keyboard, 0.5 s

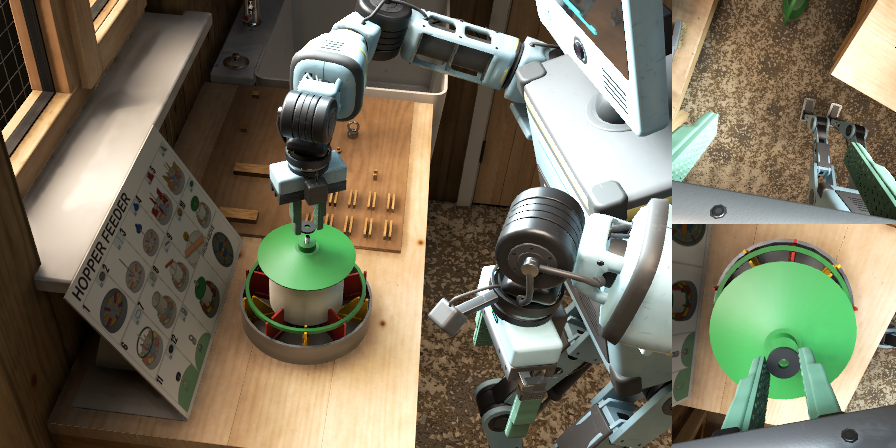R -16 863 960, 0 100 0, 93 0 38, 27. L 200 685 520, 0 100 0, -15 0 99, 110. Base. Camera 1082, 2 67 74, 100 -4 0

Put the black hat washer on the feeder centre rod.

R> f1 s2 x26
